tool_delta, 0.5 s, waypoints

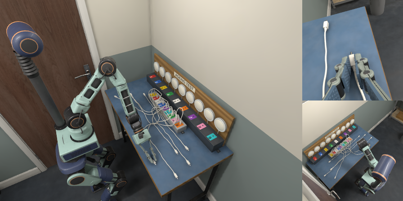R -30 998 584, 42 65 -63, -85 3 -53, 11. Base. Camera 1024, -3 66 75, 100 4 0

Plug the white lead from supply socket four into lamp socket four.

R556422329524464550489
